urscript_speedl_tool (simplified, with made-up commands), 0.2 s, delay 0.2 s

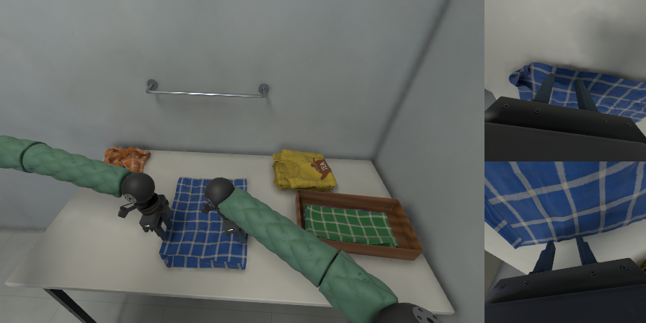R 17 711 474, 34 94 -2, 5 0 100, 41. L -242 710 483, 21 98 -1, 5 0 100, 41. Base. Camera 745, 1 64 77, 100 -2 0

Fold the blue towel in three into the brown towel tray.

right: speedl(in_tool([0.006, -0.006, 0.016, 0.00, 0.00, 0.00]), a=5)
right: rq_move(160)
left: speedl(in_tool([0.001, -0.013, 0.023, 0.00, 0.00, 0.00]), a=5)
left: rq_move(160)
set_base([0.000, 0.000, 0.00])
